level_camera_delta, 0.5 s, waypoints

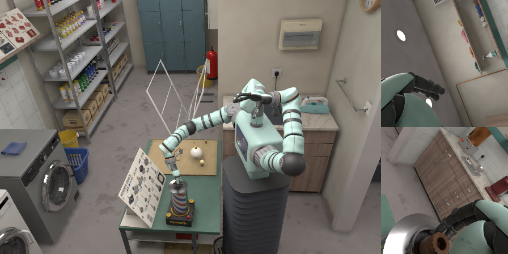R -139 1190 1188, 0 100 1, 35 1 -94, 29, tips 13 19 104, 20 61 106, 5 60 105. L 180 629 1016, -70 21 -68, 69 44 -57, 81, tips 13 10 103, 18 -89 104, 3 -90 105. Base. Camera 2340, -3 57 82, 100 6 0

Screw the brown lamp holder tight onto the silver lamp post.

R500500499499391499501t500500500i500500500m500500500 L500500499500500500500t500500500i500500500 B500500500
